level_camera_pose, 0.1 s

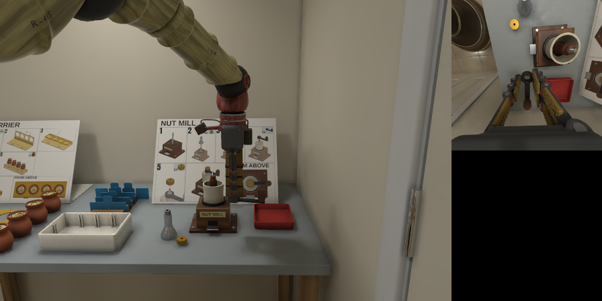R 15 312 795, 0 100 0, 8 0 100, 27. Camera 444, 0 25 97, 100 2 0
R504578449500600500508500600027

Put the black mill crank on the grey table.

R509590441501600499509501600018
